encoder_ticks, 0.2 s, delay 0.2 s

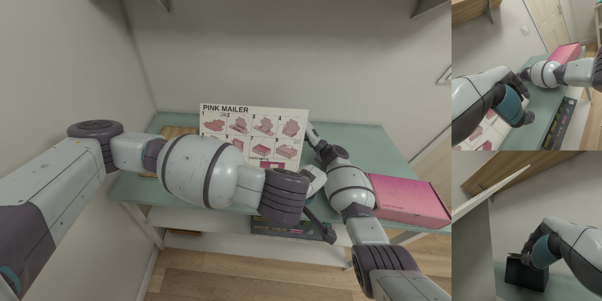R joints 50 19 -10 55 128 -50 -78, 894 -197 887, 43 81 -41, 60 9 80, 0, tips 22 48 153, 29 64 154, 5 70 155. L joints 86 21 -92 131 21 -81 74, 474 -187 987, 17 -13 -98, -78 58 -21, 37, tips 22 -29 153, 30 -87 154, 6 -87 154. Torso joints 512. Base. Head 6 47. Camera 172 8 1483, 68 7 -73, 10 -99 0
2611,2265,1933,2671,3502,1480,1159,0,22,48,153,29,64,154,5,70,155,3029,2291,1001,3540,2282,1130,2889,37,22,-29,153,30,-87,154,6,-87,154,512,0,0,2048,2114,2582

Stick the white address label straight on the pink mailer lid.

2617,2270,1928,2686,3494,1491,1181,0,23,61,148,29,55,151,6,66,153,3029,2291,1001,3540,2282,1129,2889,37,22,-30,153,30,-86,155,6,-87,154,512,0,0,2048,2114,2581
